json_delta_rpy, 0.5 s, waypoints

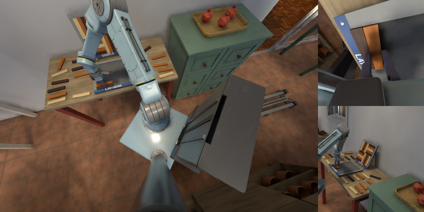R 520 -51 36, -11 11 -99, 69 -70 -16, 24. Camera -33 135 686, 17 -32 -93, -88 -48 0

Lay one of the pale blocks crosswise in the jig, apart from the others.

{"arm": {"position": {"x": -2.2, "y": 2.4, "z": 2.0}, "rotation": {"roll": 0.1, "pitch": 0.1, "yaw": 0.0}, "grip": 0.42}}
